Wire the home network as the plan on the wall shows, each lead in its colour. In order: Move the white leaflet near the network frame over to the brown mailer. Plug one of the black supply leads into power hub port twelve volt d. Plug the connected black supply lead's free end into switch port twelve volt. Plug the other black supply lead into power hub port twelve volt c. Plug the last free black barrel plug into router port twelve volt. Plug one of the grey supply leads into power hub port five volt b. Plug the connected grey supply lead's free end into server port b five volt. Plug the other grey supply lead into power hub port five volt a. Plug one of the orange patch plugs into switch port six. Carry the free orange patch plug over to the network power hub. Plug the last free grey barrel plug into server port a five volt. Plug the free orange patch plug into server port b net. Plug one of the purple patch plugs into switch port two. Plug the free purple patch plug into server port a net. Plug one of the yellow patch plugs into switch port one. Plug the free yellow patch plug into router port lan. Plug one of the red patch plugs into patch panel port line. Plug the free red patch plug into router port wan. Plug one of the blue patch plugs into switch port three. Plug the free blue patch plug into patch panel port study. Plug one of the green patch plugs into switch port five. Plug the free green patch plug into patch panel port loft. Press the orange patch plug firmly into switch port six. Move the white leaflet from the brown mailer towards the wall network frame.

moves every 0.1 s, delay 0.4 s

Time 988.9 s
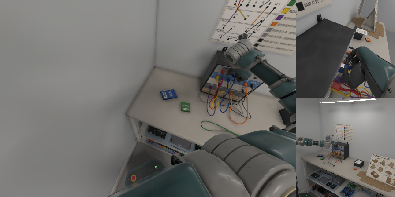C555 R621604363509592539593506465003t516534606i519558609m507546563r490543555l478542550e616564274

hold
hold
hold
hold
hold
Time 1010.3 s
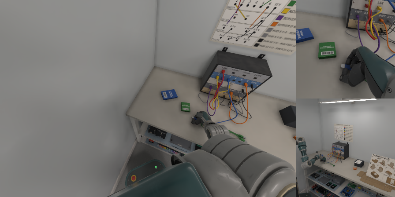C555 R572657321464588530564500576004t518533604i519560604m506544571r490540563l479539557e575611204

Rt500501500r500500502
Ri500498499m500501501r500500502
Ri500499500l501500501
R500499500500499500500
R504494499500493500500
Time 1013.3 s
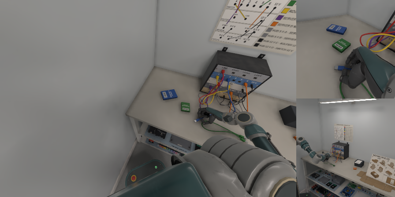C555 R579653319450586489477499597008t518531606i518563607m506543575r490540566l479539559e602596221

hold
R499500500
R499503499500496500500m499500500
R499506498500493500500
R499508499500494500500r501500500
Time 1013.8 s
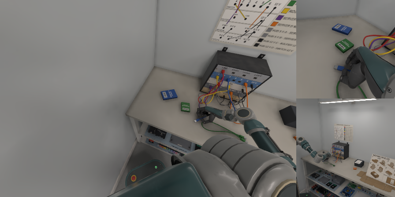C555 R579653319452586484467500594008t518531606i518563607m506544574r490541566l478539559e603596225

R499508500m500499500
R499508500
R499507500r500499500
R499504500
hold
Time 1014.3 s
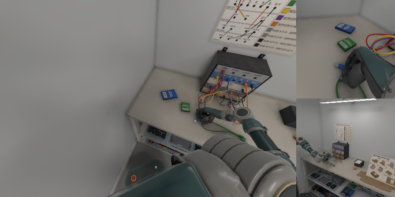C555 R579656318453586481461500592008t518531606i518564607m506544574r490541566l478539559e604597227

Rt499500501
hold
Ri500500501m501500501r500501500
hold
R499502500501500500500
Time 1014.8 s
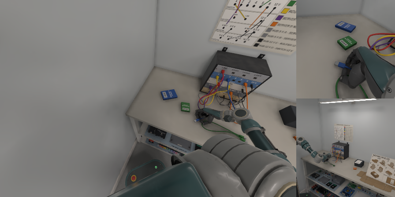C555 R579658319454586481461499592008t518531606i518563607m506543574r490540566l479539559e603598228

R500502500502500501500i500499501m500501500
R500502500503500501500t499505500i500495500
hold
R499502500i501494500
Rt499498500i501495500
Rt498498500i500499500
Rt499505498i501495497m500500498r500500499l500500499
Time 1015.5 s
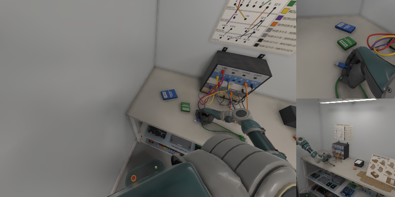C555 R580658319453587483461497592007t519531606i518562608m507544575r490540566l479539559e603599228

Rt500512495i502491494m500500497r500500497l501500497
Rt500515493i502488492m500500497
R499500500t500515493i502487492m500500497r500500497l501501497
R498498500t500515492i501486491m500500497r500500497
R498496501m500500497l500500498
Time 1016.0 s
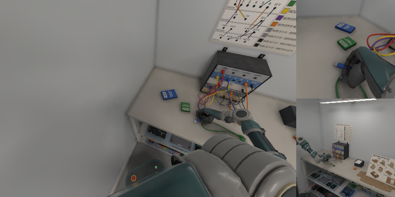C555 R580658319453587483461497592003t519532606i519556608m507544574r490540566l478539559e602599228

R499493501t501515492m500500497r499500497l500500498
R499489500t501513493i502487492m500500497l500500498
R499486500t500509496i501491495m500500497r500501497l500501498
R499488500t500507497i501492496m500500497r500501497l500501498
R499494500m500500497
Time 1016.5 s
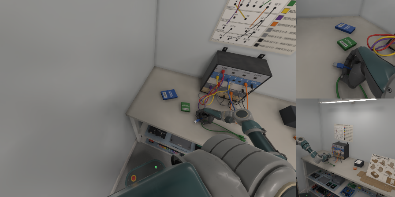C555 R579657319453587483461496592002t518534607i519556609m507544569r491540561l479540555e602599227

Rt501508496m500501498r500501499l500501499
hold
hold
R499496497499505500500t501509496i502491495r499501499
R499493493497510501500t501510495i502490494
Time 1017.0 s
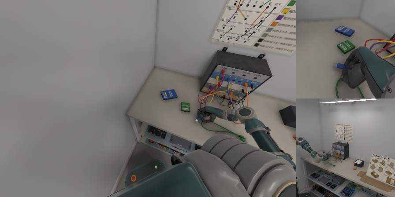C555 R580652319453587483461496592002t517534607i518556609m507544564r490541557l478541552e603597226

R498490488496515501500r500501499e491499476
R498488487496518501500e485504472
R499485487496519500500e480508471
R499484488496519501500e478510473
R500484490496519501500t501511494i502489493e477512478
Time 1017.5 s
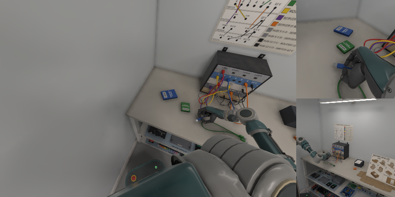C555 R579651317451586485467498594002t517534607i518556609m507545563r490542556l478542551e603596223

R501485493496519501500t502513493i503487492e476513483
R502485496496519501500t501511494i502489493e476515488
R503486497496519501500t501510495i502490494e478515491
R504484498496519501500e484510492
R504482499496519501500
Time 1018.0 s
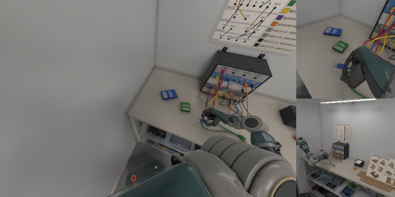C555 R579643312447585496499504600002t517534607i518556609m507545563r490543556l478542551e593599209

R505480500497519501500
R506479500497520501500
R507478502497520501500
R507479503496519502500
R507481505497519502500
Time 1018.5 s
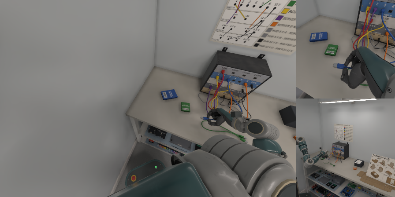C555 R581635311446584508532511594002t517534607i518556609m507545563r490543556l478542551e583605204

R508482506498519502500
R508482507499519502500
R509482508499520502500
R509480509499520502500
R510479511499519502500
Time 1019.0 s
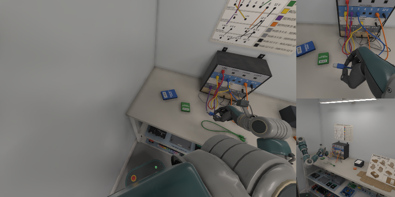C555 R586625312449583522562518577002t517534607i518556609m507545563r490543556l478542551e583606204

R511479511499519502500
R511480511498520502500
R510482510498520502500e519497527
R509484511499519501500e522490524
R509487511499519500500e521489524
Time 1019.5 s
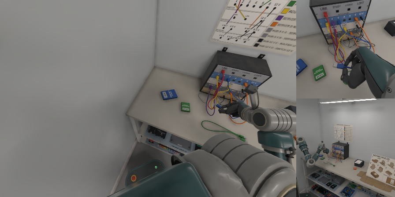C555 R591615317456582537583522551002t517534607i518556609m507545563r490543556l478542551e586608212

R509489512499519498500e519490527
R509490514499518496500e518491530
R509492515498518493500e518489531
R509494516498518492500e517487532
R509496516498518492500e515486533
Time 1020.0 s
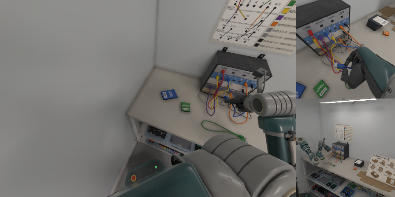C555 R598606322469582548595525519002t517534607i518556609m507545563r490543556l478542551e596606224

R509497516499518493500e514486533
R509498516499518493500e519474531
R509499515498518492500e529447528
R508499514498518492500e533425529
R506499514499517493500t502511495i502489493e525425533
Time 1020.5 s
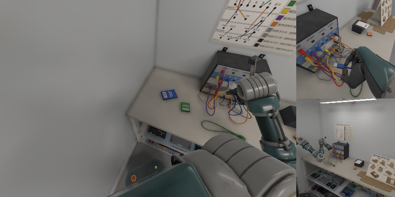C555 R604603330495585552598514487002t517534607i518556609m507545563r490543556l478542551e604600240

R505499515499514494500t502513493i503487491e513440535
R506500517500509497500t502510495i502491495
R507502519t502512494i502490494
R508502517t502514492i503488492e498501510
R506501512t502516490i503486490e498503507
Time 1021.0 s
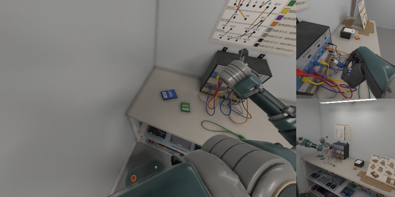C555 R610603337522586547590501457000t518539605i520550606m507545563r490543556l478542551e617573256

R502499506t502516490i503485490e499503503
R500499501
R499499499t502515491i503487491m500501498r499501499l500501499
Rt502510494i502492494m500501497r500501498l500501498
R499498497501500501500t501508495i501494495m500500499l500500499
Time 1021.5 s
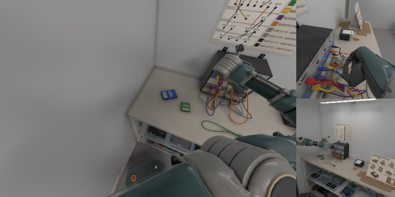C555 R614604346528585544586498449000t518540605i520550606m507545563r490543556l478542551e617565266

R498496492503500505500t500500499i500503498m500498503r500498502l500499501e500516486
R496493486506500510500t500490501i499514501m500498507r500497509l502496505e498527477
R495491481508500514500t499485502i497519502m500499508r500498508l501497506
R494490478509500516500t500487502m500500506r500499505
R493491476510499517500t500494500i499506500m499500506r500500502l500500503e493529466
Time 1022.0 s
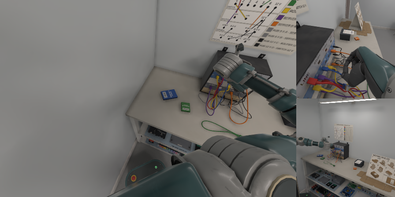C555 R615604346528585545586499450000t518540606i520550607m507546560r490544554l478543550e617565266

R494492477510499517500i499501500m499500505r500500502e492525466
R495494480510500517500r500500502l500500502e490524470
R496495482509500517500r500500502
R496496482509500517500i500499500r500500502l500500502
R495496481510500517500t500501500e484526475
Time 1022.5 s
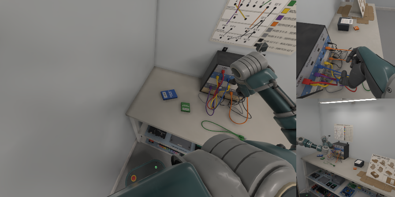C555 R611600338507582557583526452016t517526607i518569608m506544571r490540563l478539556e615580252

R494497480510500517500e485519471
R495497479510499516500e485514469
R495497481509499516500e485512471
R495499483509500517500e482517477
R495502485509500517500e479521482
